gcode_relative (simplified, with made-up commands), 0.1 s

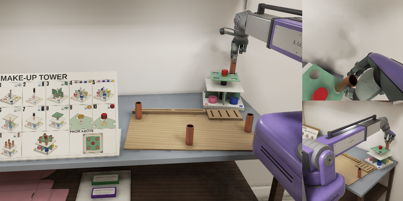R 813 -59 214, 0 0 -100, 92 -38 0, 20, tips 15 28 122, 24 64 123, 6 64 122, -8 29 64, -17 31 56. Base. Camera -376 524 538, 91 -13 -39, -14 -99 -1

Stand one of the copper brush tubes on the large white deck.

G91 G1 X-0.1 Y-0.1 Z-1.5 A-0.3 B0.1 C0.0 S4.6
